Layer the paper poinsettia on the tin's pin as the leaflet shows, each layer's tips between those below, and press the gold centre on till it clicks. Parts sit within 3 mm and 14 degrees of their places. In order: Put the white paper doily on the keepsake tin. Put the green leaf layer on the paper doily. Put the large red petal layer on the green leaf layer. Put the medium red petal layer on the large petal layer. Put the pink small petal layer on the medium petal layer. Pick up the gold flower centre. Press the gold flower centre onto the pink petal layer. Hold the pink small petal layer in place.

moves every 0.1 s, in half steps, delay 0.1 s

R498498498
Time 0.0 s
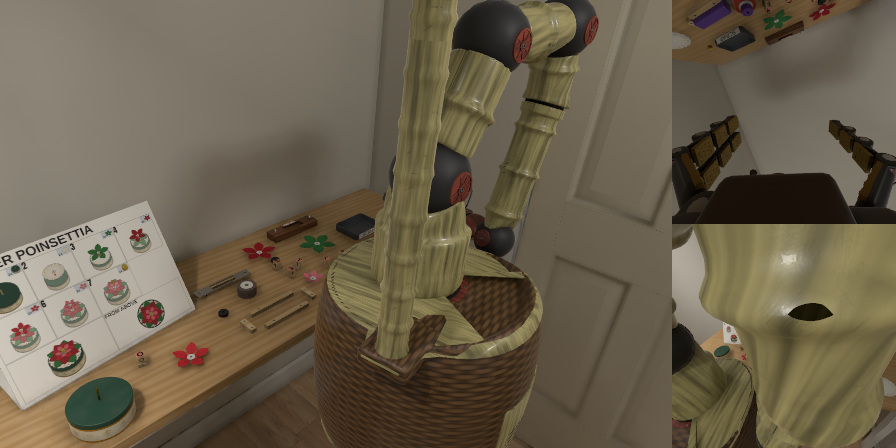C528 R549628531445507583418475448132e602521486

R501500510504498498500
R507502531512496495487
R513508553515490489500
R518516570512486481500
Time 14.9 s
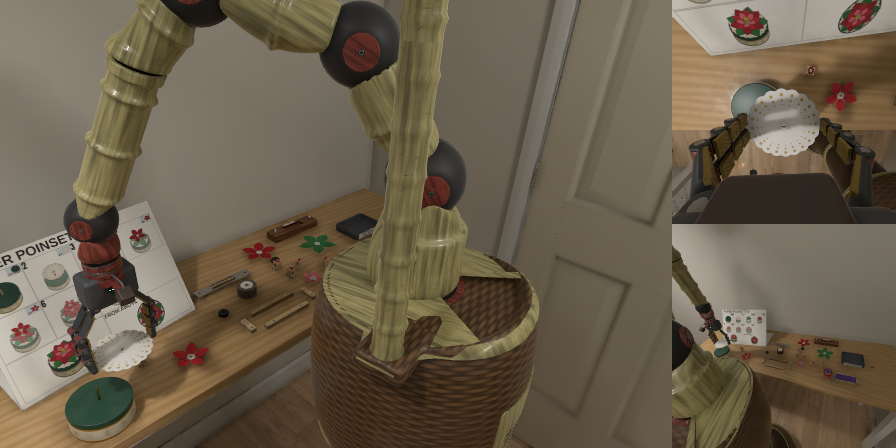C528 R401668428501600500565499576110e455509429

R466530459498492504500
R477532470498494504500
R488530481500496502500
R495522491
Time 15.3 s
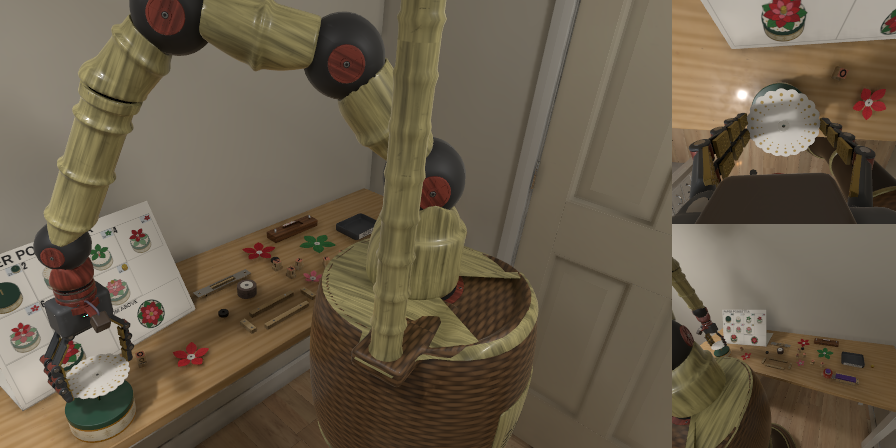C528 R395676421501600500562500579110e450516424

R500510498
R504502500
hold
hold
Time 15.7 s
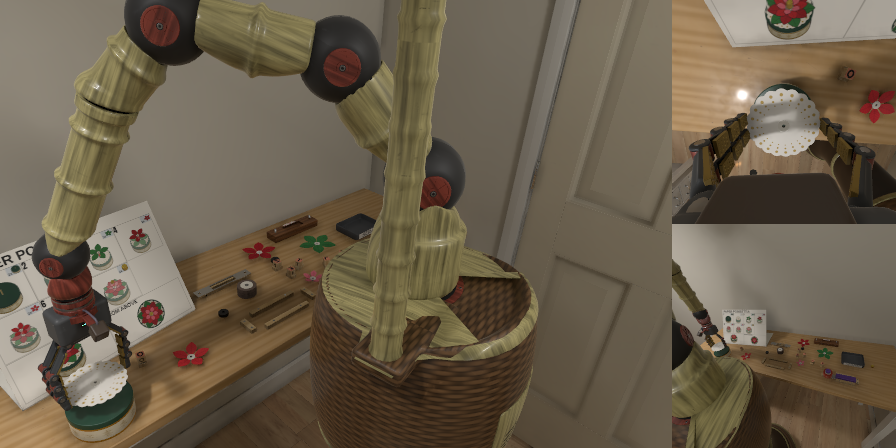C528 R394678420500600500562500579110e449518424

hold
R502500500
R500504500
R502506500
R502506500
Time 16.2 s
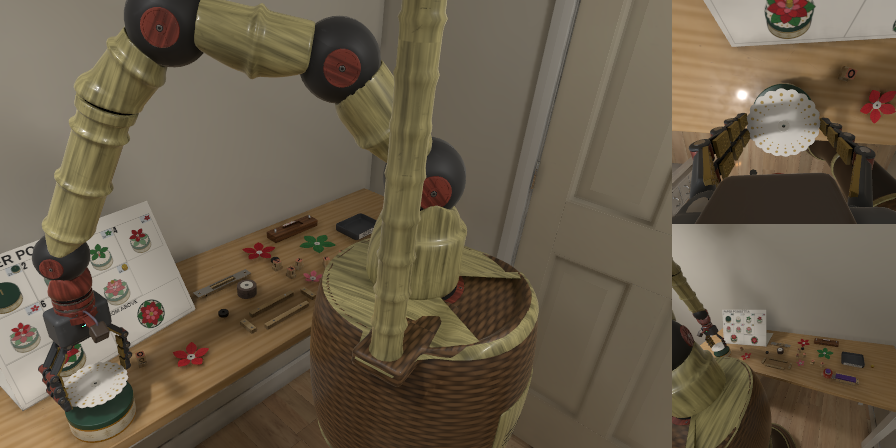C528 R394678420500600500562500579110e449519424

R502506500
R502504500
R502502500
R502502500
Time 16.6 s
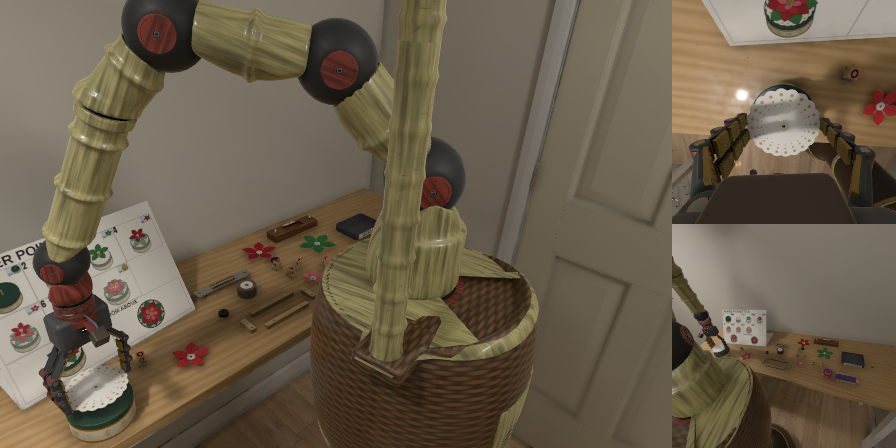C528 R394680420500600500562500579110e448520424

R504504500
R504506500
R502506500
R502506500
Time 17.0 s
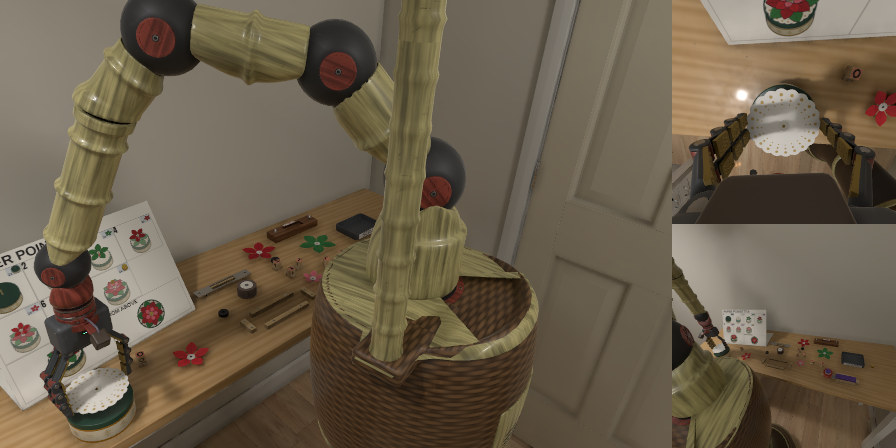C528 R394682420500600500562500579110e447522424

R502508500
R504508500
R504506500
R502506500
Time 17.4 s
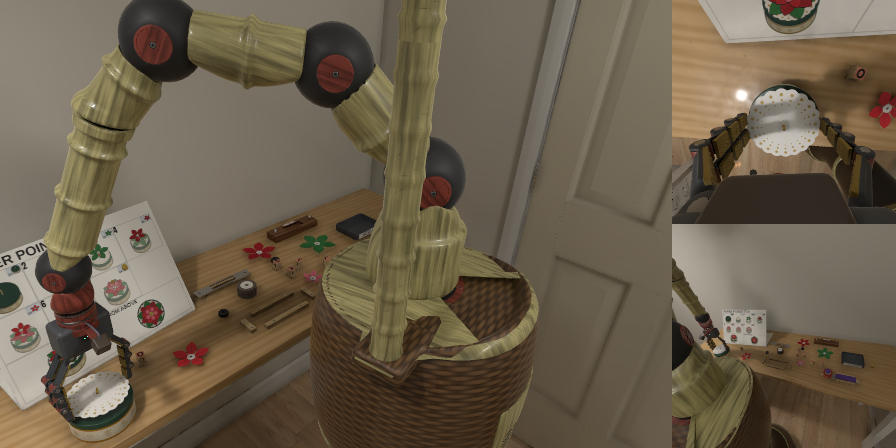C528 R394685420500600500562500579110e446524424

R502508500
R502508500
R502504500500500500510
hold
